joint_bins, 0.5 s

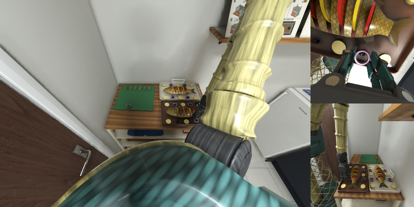R joints 151 49 -53 135 2 10 -27, 234 -590 53, 1 0 -100, -65 -76 0, 40. Torso joints 826. Base. Head -40 51. Camera 109 -51 790, 49 -41 -77, -65 -76 0

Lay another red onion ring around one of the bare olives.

117 136 137 123 129 133 128 86 128 128 128 128 128 128
